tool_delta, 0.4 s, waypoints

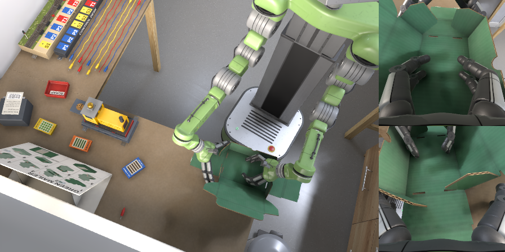R 169 1443 410, 68 67 -30, -41 1 -91, 126, tips 18 -102 127, 18 102 128, -18 103 129, -18 -102 128. L 285 1432 383, -72 67 21, 28 0 96, 53, tips 18 38 147, 18 -31 146, -18 -42 146, -18 46 146. Base. Camera 2281, 2 92 38, 100 -2 0

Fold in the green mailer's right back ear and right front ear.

R506485508507503492500t500502501i500500500m500500499r500501500 L492501507499499500524t500509500i500484501m500492501r500502501 B500500500
